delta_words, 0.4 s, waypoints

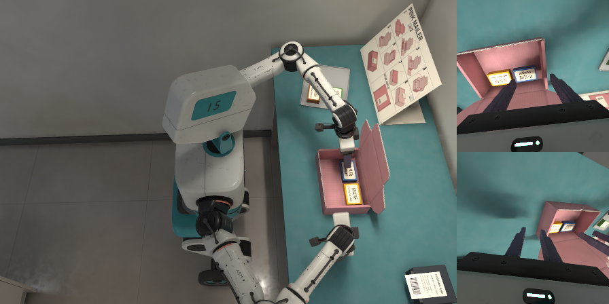R 334 1333 413, 30 86 41, -8 -41 91, 39. L 369 1334 699, 21 98 0, 0 0 100, 92. Base. Camera 2329, -5 88 47, 100 5 0

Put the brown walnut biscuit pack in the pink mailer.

R up 1 away 1 tipaway 0 L left 65 up 3 away 153 cw 5 open 1 B500500500
